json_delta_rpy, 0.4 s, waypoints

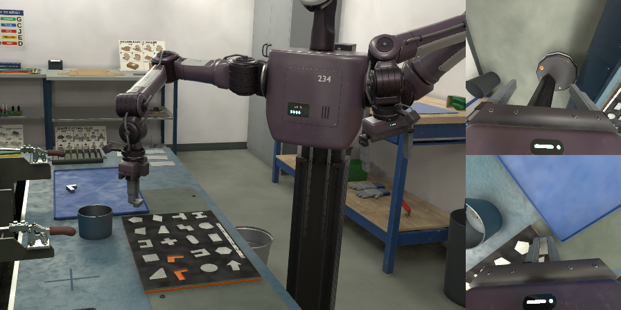R 293 -486 64, 0 0 -100, -99 -15 0, 15. L 267 235 281, -25 8 -96, 64 -73 -23, 110. Base. Camera 1620 348 621, -90 -35 -26, -37 93 4

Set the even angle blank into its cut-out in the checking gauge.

{"right": {"position": {"x": 46.4, "y": 62.0, "z": 0.5}, "rotation": {"roll": 0.4, "pitch": 0.0, "yaw": 25.5}, "grip": 0.00}, "left": {"position": {"x": 0.1, "y": 0.0, "z": 0.0}}, "base": {"forward": -0.1, "left": -0.1, "turn_left": 0.0}}
